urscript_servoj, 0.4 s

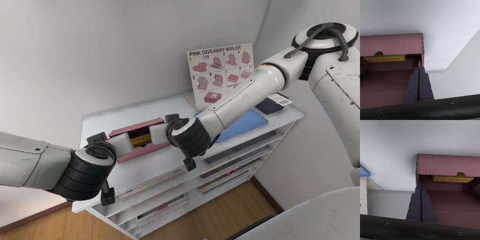R joints 107 32 -118 133 -145 80 118, 503 -109 94, 80 2 -61, 3 100 8, 1. L joints 124 10 -131 128 -133 71 139, 499 70 95, 80 2 -60, -9 99 -8, 1. Torso joints 274. Base. Head -22 42. Camera 147 -32 450, 69 -28 -67, -37 -93 0
servoj([1.8712, 0.5606, -2.0562, 2.3131, -2.5287, 1.3994, 2.0509]) # right
rq_move(253) # right
servoj([2.1720, 0.1716, -2.2882, 2.2310, -2.3219, 1.2455, 2.4280]) # left
rq_move(253) # left
set_torso([0.274])
set_base([0.000, 0.000, 0.0000])
set_head([-0.3843, 0.7342])

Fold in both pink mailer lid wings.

servoj([1.7963, 0.5103, -2.1339, 2.3441, -2.7509, 1.5218, 2.1743]) # right
rq_move(255) # right
servoj([2.0274, 0.1378, -2.2948, 2.2548, -2.5047, 1.4687, 2.5283]) # left
rq_move(255) # left
set_base([0.000, 0.000, 0.0002])
